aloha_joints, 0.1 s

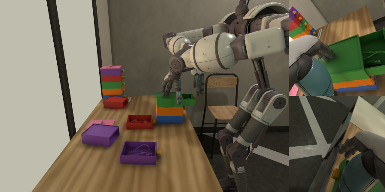R joints 102 27 -100 131 65 -49 20, 379 149 189, -3 0 -100, 0 100 0, 119, tips 23 -19 149, 30 136 150, 6 135 152. L joints 104 76 -100 121 100 -42 -34, 542 257 175, 1 -2 -100, -35 94 -2, 119, tips 21 19 149, 30 -135 151, 6 -136 152. Torso joints 500. Base. Camera 663 1264 509, 3 -95 -31, -100 -2 -3
[1.807, 1.319, -1.752, 2.115, 1.749, -0.742, -0.590, 1.00, 0.021, 0.019, 0.149, 0.030, -0.135, 0.151, 0.006, -0.136, 0.152, 1.784, 0.478, -1.742, 2.291, 1.132, -0.851, 0.355, 1.00, 0.023, -0.019, 0.149, 0.030, 0.136, 0.150, 0.006, 0.135, 0.152, 0.500, 0.000, 0.000, 0.000]

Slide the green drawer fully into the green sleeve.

[1.810, 1.311, -1.756, 2.111, 1.738, -0.758, -0.580, 1.00, 0.021, 0.020, 0.149, 0.030, -0.135, 0.151, 0.006, -0.131, 0.153, 1.753, 0.475, -1.777, 2.299, 1.053, -0.861, 0.383, 1.00, 0.021, -0.019, 0.149, 0.030, 0.135, 0.151, 0.006, 0.135, 0.152, 0.500, 0.000, 0.000, 0.000]
